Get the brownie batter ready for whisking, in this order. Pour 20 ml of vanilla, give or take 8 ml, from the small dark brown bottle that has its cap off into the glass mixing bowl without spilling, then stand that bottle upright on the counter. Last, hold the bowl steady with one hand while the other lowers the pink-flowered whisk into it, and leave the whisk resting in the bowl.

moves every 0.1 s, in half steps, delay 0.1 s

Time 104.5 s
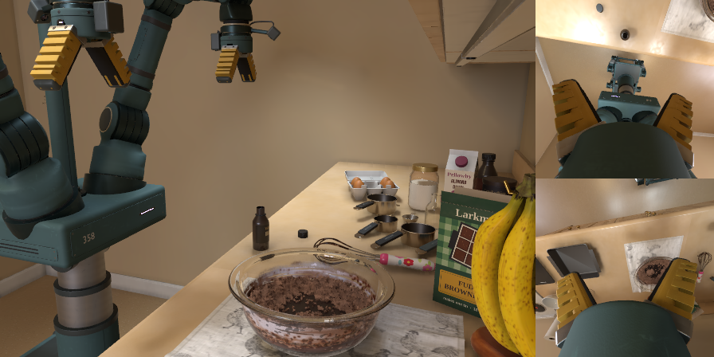C513 R438503404500600500536500593087e365449447 L481503508500600500465500406087e428447574

hold
L503506501499498503500
L504516502499492506500
L509532504497484511500
L514548503496478517500
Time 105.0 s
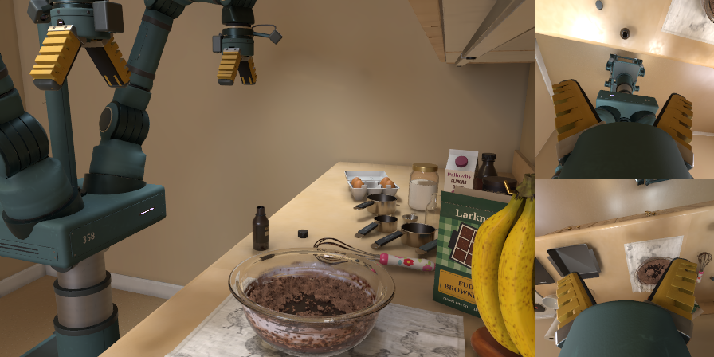C513 R438503404500600500536500593087e365449447 L481506508497600500469499405087e429448573

L515558502493472519500
L517562504492470521497
L518564505492470521500
L518564505492470521500
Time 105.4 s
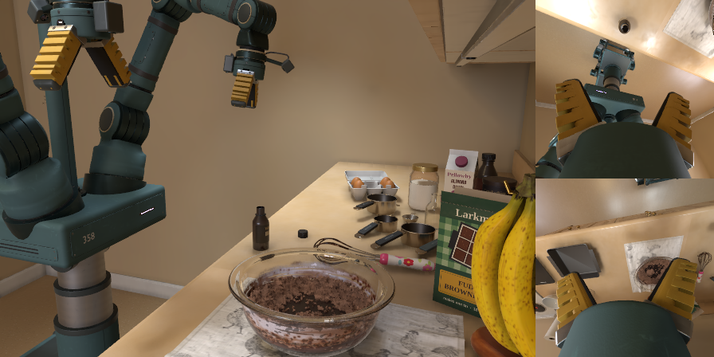C513 R438503404500600500536500593087e365449447 L485519509483598493490491401084e434450571

L518564505494470520500
L517564504494470520497
L517562504492470521500
L518564505493470523500
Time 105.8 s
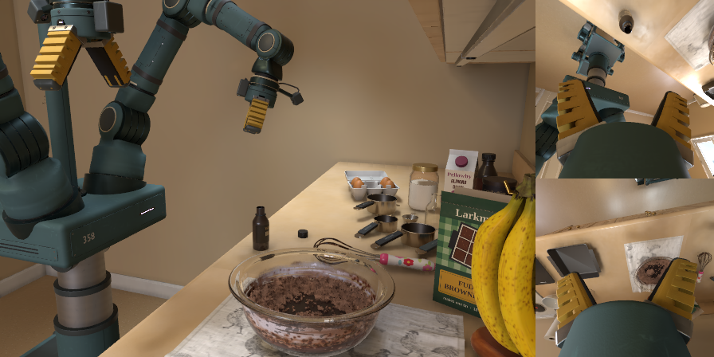C513 R438503404500600500536500593087e365449447 L488533510470594482515486402082e442454569

L518562505492470521500
L517564504494470520497
L515564505494470520500
L518564505492468521500
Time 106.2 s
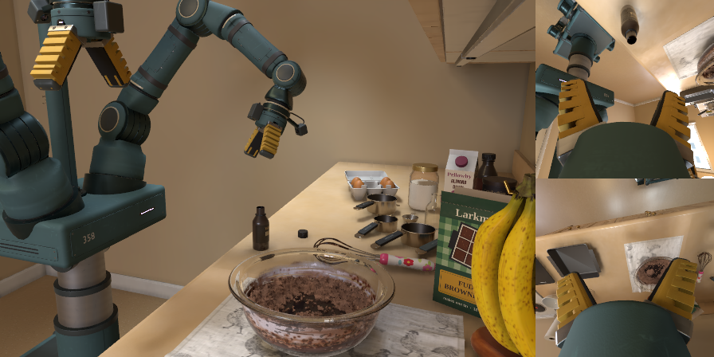C513 R438503404500600500536500593087e365449447 L492547511460587470539486409079e451460568

L518564505492468521500
L518564505492470521500
L518562505494472520500
L518562505494470520496
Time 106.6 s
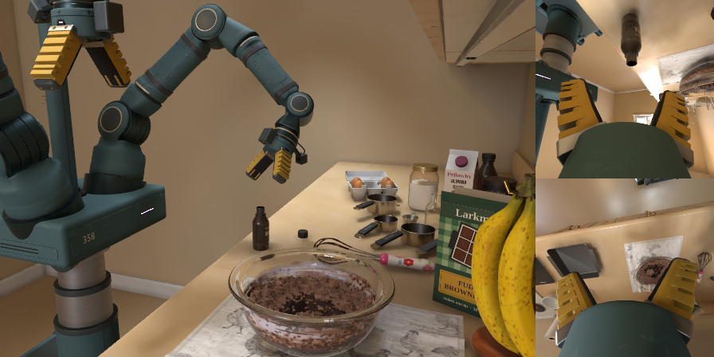C513 R438503404500600500536500593087e365449447 L496561512455578456561490421079e461468568

L517562504492470521500
L517560504494472520500
L514550503496476517500
L509534504496482512500
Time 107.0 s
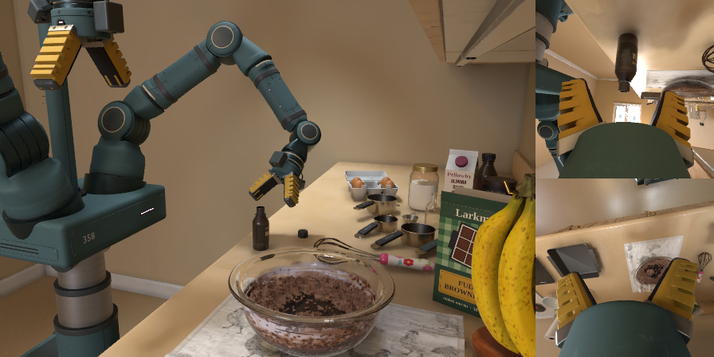C513 R438503404500600500536500593087e365449447 L499574513455568443577498436076e470478570

L506518501497490507500
hold
L500500500
hold
L500500500500500500497
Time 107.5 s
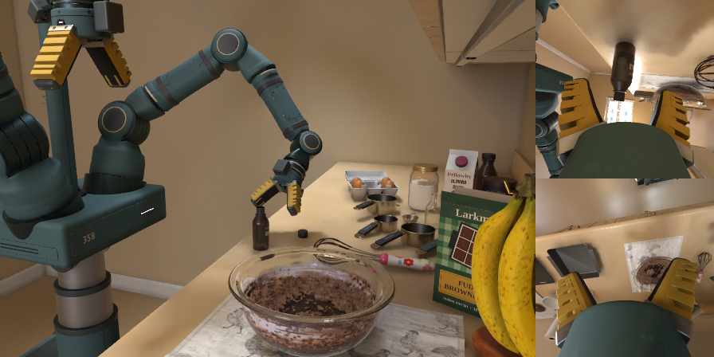C513 R438503404500600500536500593087e365449447 L500578513456565439581500442076e473483571

L496506498
L492514491
L483526480
L475540471499500498485
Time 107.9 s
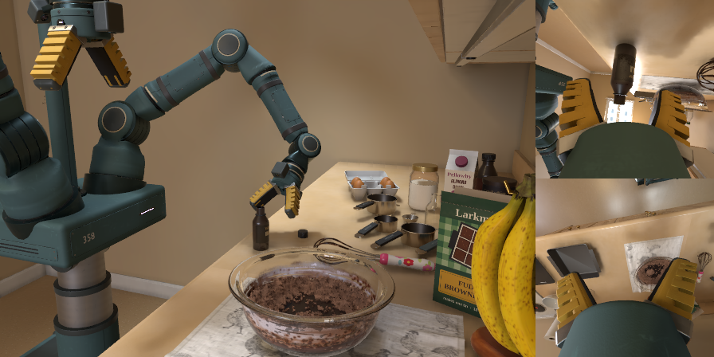C513 R438503404500600500536500593087e365449447 L499580512456565439581500442074e473483570

L472544470
L477538474500500500495
L483528480
L490516488
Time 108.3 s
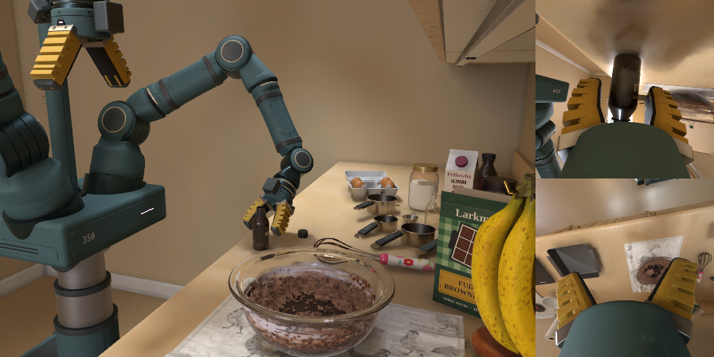C513 R438503404500600500535500593087e365449447 L494588506456565439581500441058e476488567

L496508493
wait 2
L500500500500500500460
L500500500500500500460
L500500500500500500460
hold
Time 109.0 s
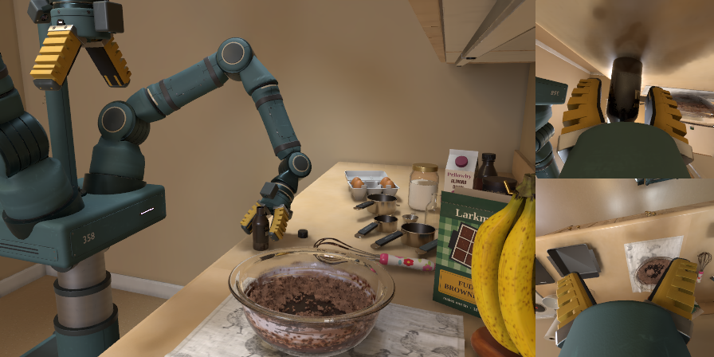C513 R438503404500600500536500593087e365449447 L493590505456565439581500441058e477489566

hold
L501500502500500500460
L500500500500500500490
L500500500500500500490
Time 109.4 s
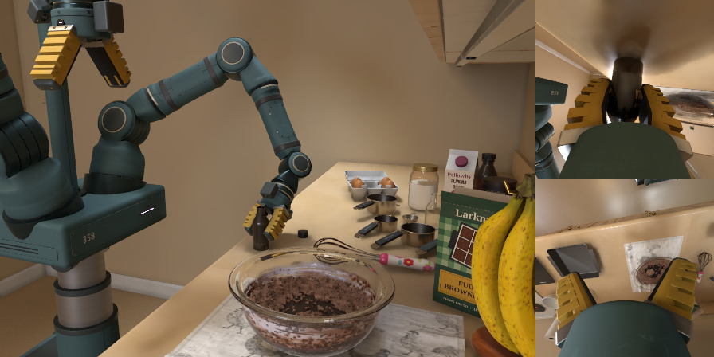C513 R438503404500600500536500593087e365449447 L493590505456565439581500441037e477489566

L500500500500500500490
L500500500500500500490
hold
hold
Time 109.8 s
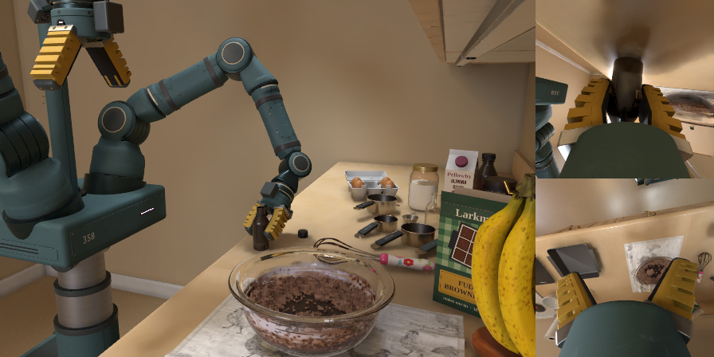C513 R438503404500600500536500593087e365449447 L493590505456565439581500441037e477489566

hold
R500500500500494500500 L501488497
R500500500500488500497 L503472493502498499500
R500500500500478500500 L508452479501498494500
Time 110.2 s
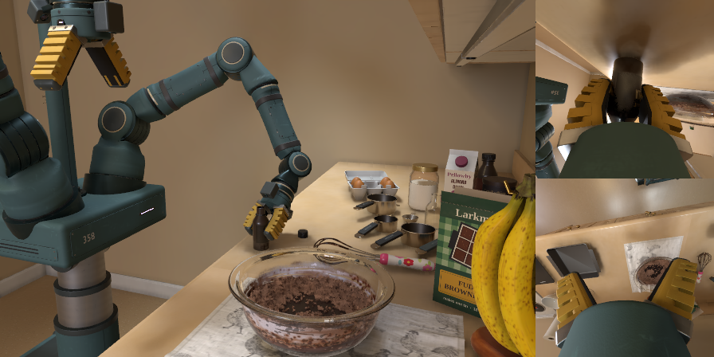C513 R438503404500600500534500594087e365449447 L493589505456565439581500441036e476489566

R500500500500470500494 L514438463502496492500
R499500498500466500500 L523434443505494490500
R500500500500464500494 L531436429505492485500
R500500500500464500500 L533446420507490481500
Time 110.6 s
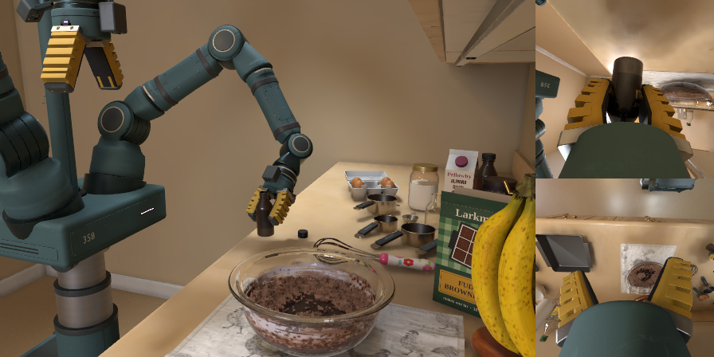C513 R438503404500600500514500599081e365449446 L496577497461569439583497444036e471480563

R500500500500464500497 L534456419507488477500
R500500500500462500500 L535468417509486473500
R500500500500462500497 L536476414510484470500
R499500498500464500500 L537478413510482468500
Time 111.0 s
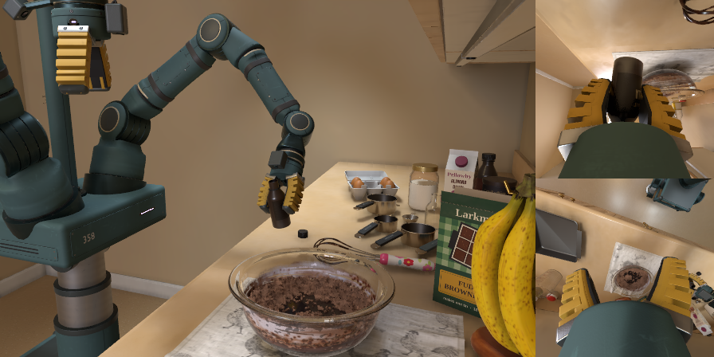C513 R438503404500600500486500599077e365449446 L504567479478578441586486450036e466475552

R499500498500464500496 L537478413510482468500
R500500500500464500500 L538478410510484468500
R500500500500464500497 L539480412511484469500
R500500500500464500500 L538484415511482469500
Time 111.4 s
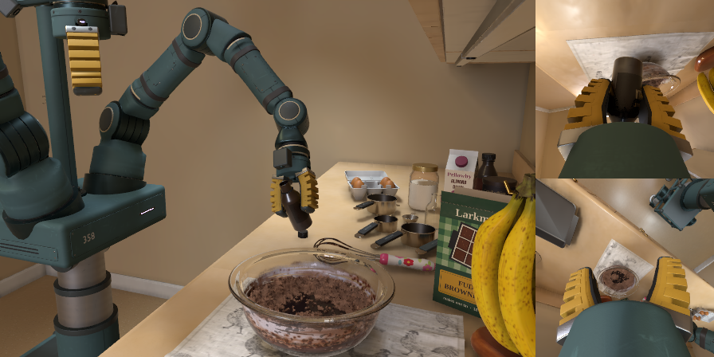C513 R438503404500600500459500591072e365449446 L512562460504584446586469459036e459474535

R500500500500464500496 L537488416510482468500
R500500500500462500500 L535492417510484468500
R500500500500464500497 L534496419510484468500
R500500500500464500500 L535500424510484468500
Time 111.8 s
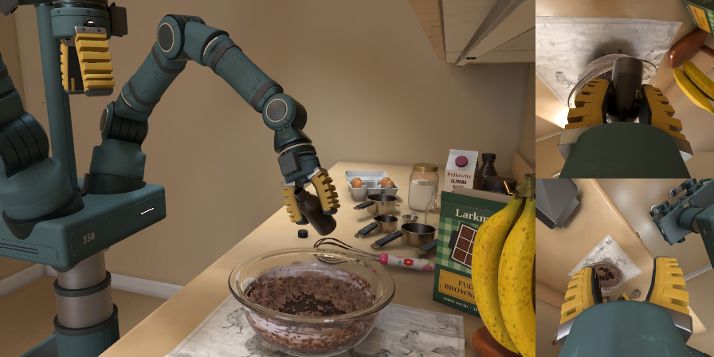C513 R438503404500600500435500576067e365449446 L520559442530584455582453467036e449480513

R500500500500462500496 L533500428511484469500
R500500500500464500500 L523500446508488479500
R501500502500464500496 L515500464505492485500
R499500503500464500500 L510502486502496492500
